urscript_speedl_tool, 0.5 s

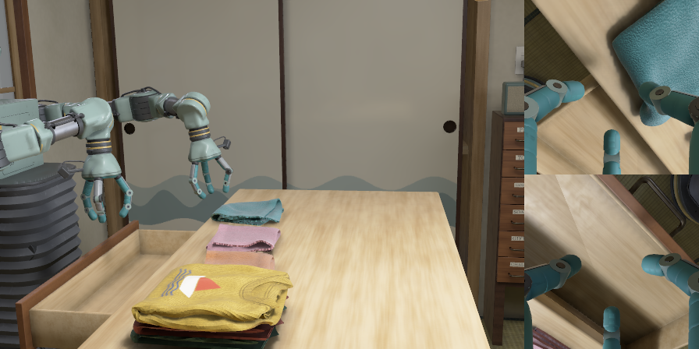R -391 392 1488, 6 99 -11, -2 11 99, 65, tips 0 -41 147, 35 20 147, -35 20 146. L -152 400 1753, 19 98 -5, 95 -19 -26, 59, tips 0 38 146, 33 -19 147, -33 -19 147. Base. Camera 1290, -1 20 98, 100 3 0

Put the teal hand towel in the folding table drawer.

speedl(in_tool([-0.040, -0.007, -0.019, 0.01, 0.04, 0.06]), a=5) # right
rq_move(138) # right
set_thumb([0.000, 0.000, 0.000]) # right
set_index([0.000, 0.000, 0.000]) # right
set_middle([0.000, 0.000, 0.000]) # right
speedl(in_tool([-0.011, 0.031, 0.014, 0.01, 0.00, 0.01]), a=5) # left
rq_move(148) # left
set_thumb([0.000, 0.000, 0.000]) # left
set_index([0.000, 0.000, 0.000]) # left
set_middle([0.000, 0.000, 0.000]) # left
set_base([0.000, 0.000, 0.000])
